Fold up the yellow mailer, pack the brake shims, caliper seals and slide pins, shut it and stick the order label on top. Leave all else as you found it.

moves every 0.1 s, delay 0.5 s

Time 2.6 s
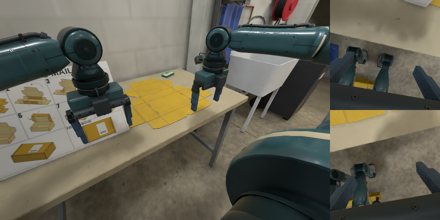C536 R537571354501600500583500556110e599517312 L459570318500600500582500557110e408526264 E466535

hold
R500497500 L500497500
R500490500e500491500 L500490500e500491500
R500482500e500482500 L500482500e500482500
R500477500e500477500 L500477500e500477500
R500475500e500477500 L500475500e501477500
R500476500e500477500 L500476500e501477500
R500481500e500479500 L500481500e500479500
R500489500e501485501 L500489500e499485500
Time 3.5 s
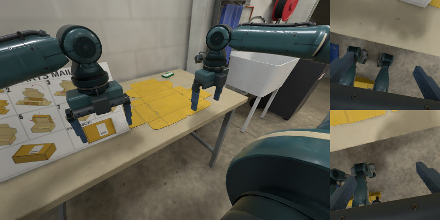C536 R537571354501600500583500556110e599517312 L459569318500600499582500557110e408527264 E466535

hold
hold
hold
hold
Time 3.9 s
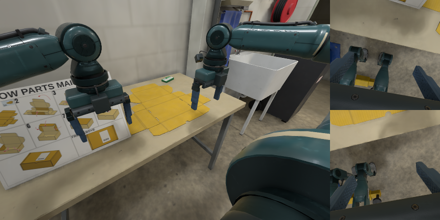C536 R537570354501600500583500556110e599517312 L459569318500600500582500557110e408526264 E466535

hold
E508502
E532507
E565514
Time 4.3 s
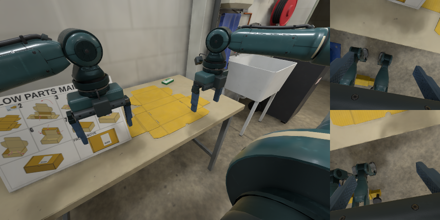C536 R537572354501600500583500556110e599517312 L459571318500600499582501557110e408526264 E466535

E596520
E614524
E614524
E597521
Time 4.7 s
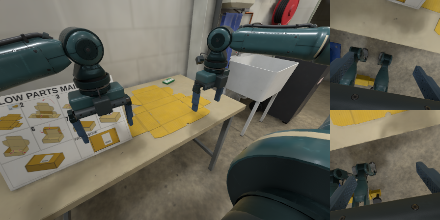C536 R539572354501600500584500554110e600517310 L461570319500600500583500555110e409526266 E467536

E564514
hold
hold
hold
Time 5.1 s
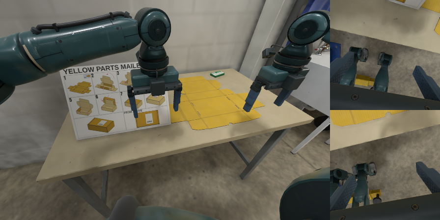C541 R585570329500600500598500517110e624515265 L499568327500600500598500519110e430524298 E490540

hold
hold
hold
hold
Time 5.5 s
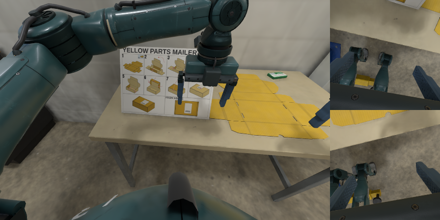C544 R609569302500600500599500490110e629514230 L525567324500600500600500491110e452523315 E506544

B500499500
B500497500
B501494500
B501492500
B501489500
B501487500
B502484500
B502482499
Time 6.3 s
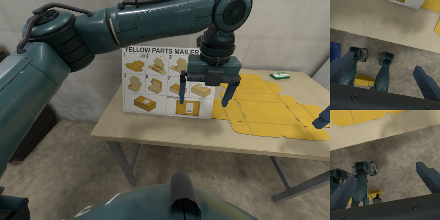C544 R609568301500600499599500489110e629514229 L526567324500600500600500490110e452523316 E506544

B502480499
B502478500
B503476500
B503473500
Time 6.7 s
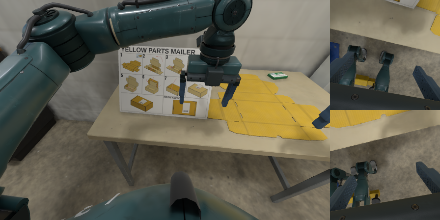C544 R609568301500600500599500489110e629514229 L526567324500600500600500490110e452523316 E506544

B503471499
B503470499
B503469500
B504467500
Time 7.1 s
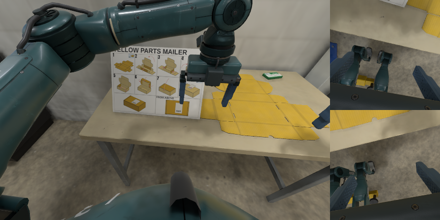C544 R609568301500600500599500489110e629514229 L526567324500600500600500490110e452523316 E506544

B504465500
B504464499
B503463499
B504462499
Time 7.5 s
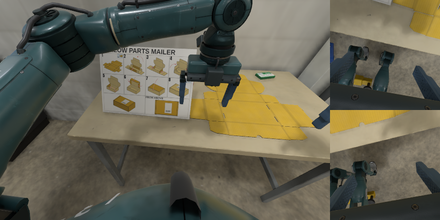C544 R609568301500600500599500489110e629514229 L526567324500600500600500490110e452523316 E506544

B504461500
B504461500
B504460499
B504460499
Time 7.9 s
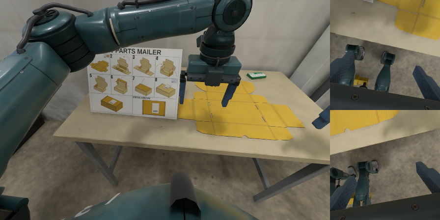C544 R609569301500600499599500489110e629514229 L526567324500600500600500490110e452523316 E506544

B505460500
B505460500
B504460499
B504460499
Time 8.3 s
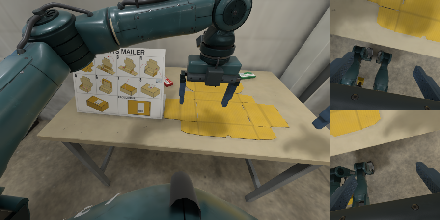C545 R609569301500600499599500489110e629514229 L526567324499600500600500490110e452523315 E506544

B504460499
B504461500
B504462500
B504463500
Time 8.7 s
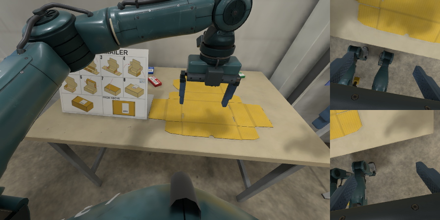C544 R609568301500600499599500489110e629514229 L526567324500600500600500490110e452523316 E506544

B504465499
B503466499
B503467499
B503469500
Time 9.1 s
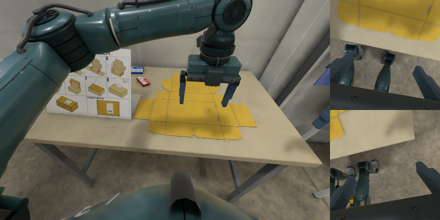C544 R609569301500600499599500489110e629514229 L526567324499600500600500490110e452523316 E506544

B504471500
B503472500
B503474499
B502476499
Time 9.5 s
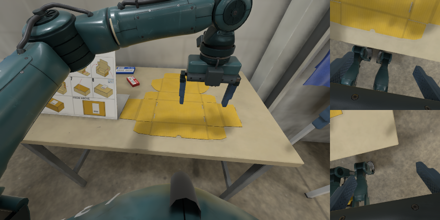C544 R609569301500600499599500489110e629514229 L526567324499600500600500490110e452523316 E506544

B502478500
B502480500
B502483500
B502485500
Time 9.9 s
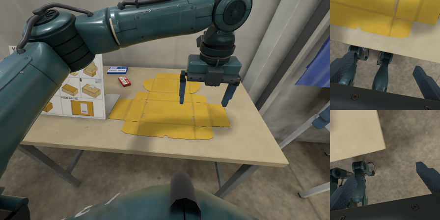C545 R609569301500600499599500489110e629514229 L526567323500600500600500490110e452523315 E506544

B501487500
B501490500
B501492500
B501495500
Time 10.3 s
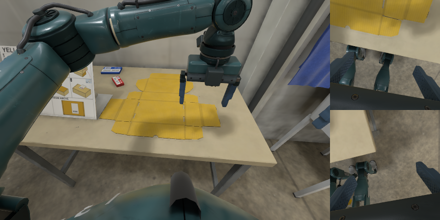C544 R609569301500600500599500489110e629514229 L526567324499600500600501490110e452523316 E506544

hold
hold
L498502503501501500492
L490515517505505498500
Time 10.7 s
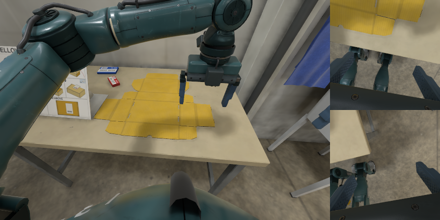C544 R609569301500600500599500489110e629514229 L526567324499600500600501490110e452523316 E506544

L481528531509510496488
L475535539511513494500
L475535540512513494491
L476535540513513495500
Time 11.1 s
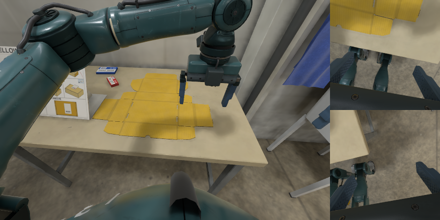C544 R609568301500600500599500489110e629514229 L526567324499600500600500490110e452523316 E506544

L477534539513513495492e466518498
L476534539512513495500
L476533539512512495491
L476534539512512494500
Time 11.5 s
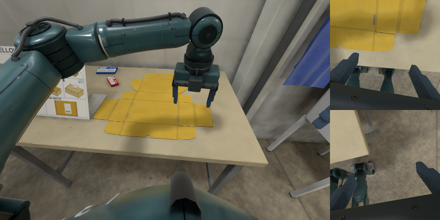C544 R609568301500600499599500489110e629514229 L519577335505599511597497478094e442529317 E506544

L477533538512512494492
L477533539512513495500
L478530536512512495500e482517492
L486519523508507497500e490510495
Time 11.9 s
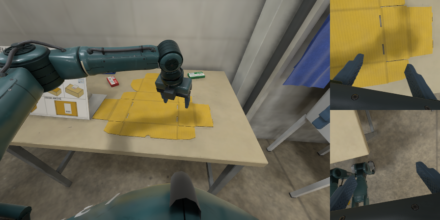C544 R609568301500600500599500489110e629514229 L509592352517595527591496458077e427538317 E506544

hold
hold
hold
hold
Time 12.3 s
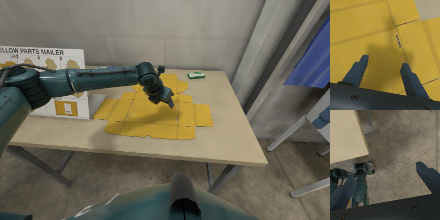C544 R609568301500600500599500489110e629514229 L498607368530587538580498441060e416549313 E506544

L500500500
hold
R501501499
R501502498500499500500
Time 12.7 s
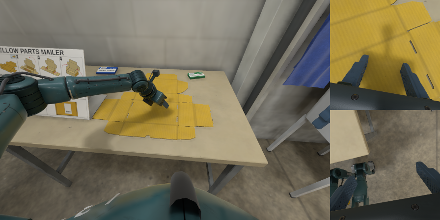C544 R609569301500600500599500489110e629514229 L495612374535584542576501436060e413551312 E506544

R502504497e502504494
R503505495501498501500e502506492
R503507494501497502500e502507492
R503509494501497502500e503510492
R502511494500496502500e504512491
R501513493501495502500e504515491
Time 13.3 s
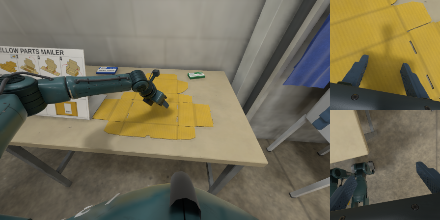C544 R609569301500600499599500490110e629514229 L495612374535584542577500436060e413551312 E506544

R499515493501494502500
R496516494501492502500
R492517496501490503500e504519496
R489518497502489503500e504523498
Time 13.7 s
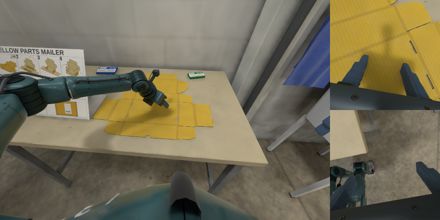C544 R611572299498600501600502493110e630518225 L495612374535584542577500436060e413551312 E506544

R485519498502487504500e504524499
R482517501503486503500e503522504
R478517503503484503500e504523506
R476516504503483502500e503521510
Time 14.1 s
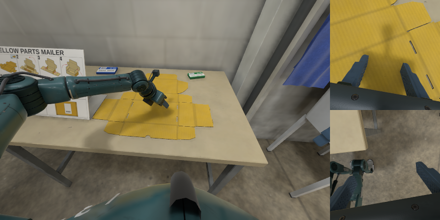C544 R610578296495600502600505503110e632524222 L495612374535584542577500436060e413551312 E506544

R473514505503481502500
R471512505504480501500
R470510506504479500500e500514518 Le500500501
R470508506504478499500e500508520 Le500500501
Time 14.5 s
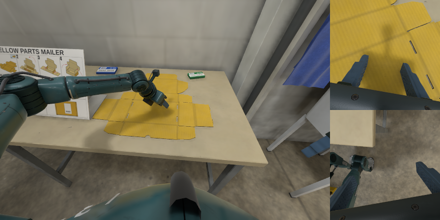C544 R604586295489599504597510522110e633534222 L495612374535584542577500436060e413551312 E506544

R470506506505477498500e499506523
R470506505505477497500e499506523
R473504504505478497500e498499523
R477502503504479496500e498498521
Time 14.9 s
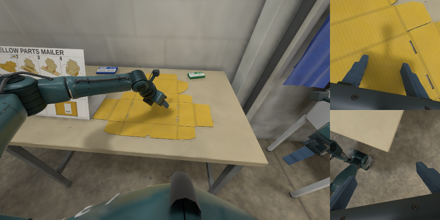C544 R592592297485599505587511549110e634543227 L495612374535584542577500436060e413551312 E506544

R481501502504481495500e496495522
R483501500504482494500e497492519
R486500500504483494500e496491518
R488500500503484494500e497492516
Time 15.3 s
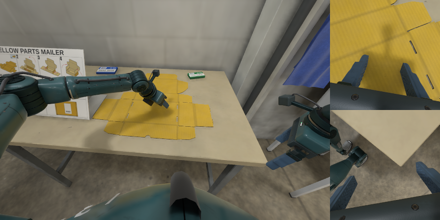C544 R579595300486599507566504575110e634546237 L495612374535584542577500436060e413551312 E506544

R491500500502486495500e496491513 Le500499500
R494500499502488495500e496491511
R495499499502490495500e497492509
R497499499502492496500e496490507
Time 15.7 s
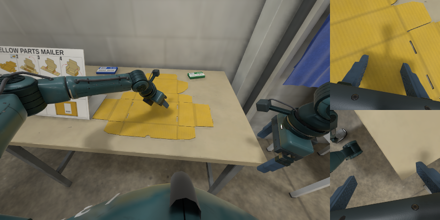C544 R570596300491599509541495591110e632544246 L495612374535584542577500436060e413551312 E506544

R498500500501494497500
R499499500501496498500
hold
R500500500500499499500
